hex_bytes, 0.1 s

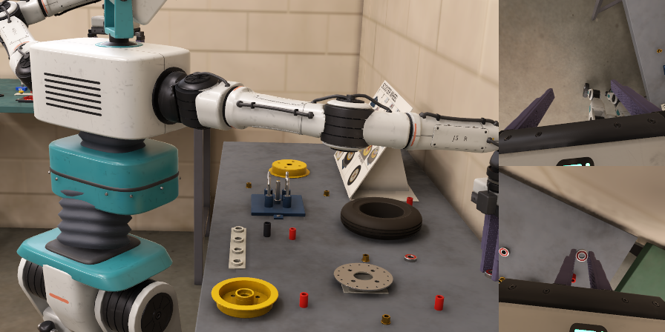R 477 558 1147, 0 100 0, 26 0 -96, 26. L -370 333 1891, 0 100 0, 96 0 -27, 128. Base. Camera 1486, 1 30 95, 100 -2 0

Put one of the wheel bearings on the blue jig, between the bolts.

7CB76372180180980DFF9800800800800800800000800800800
